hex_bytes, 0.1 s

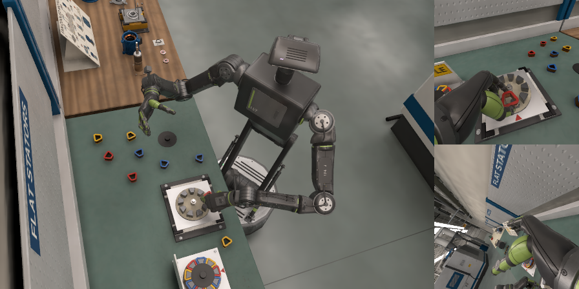R -74 1091 780, 67 -15 -73, -73 4 -68, 96, tips 15 -12 123, 21 106 124, 4 106 125, -13 107 122, -28 104 102. L 143 1437 640, -19 87 45, 93 1 37, 20, tips 15 -22 124, 15 -70 125, 6 -45 63, -10 -42 56, -22 -42 51. Base. Camera 1551, 11 84 53, 99 -12 0

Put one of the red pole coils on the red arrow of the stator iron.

8008007FB8008008000008008008008008008008008008008008008008008008008187FC8427E580783EF1E800800800800800800800800800800800800800800800800800800
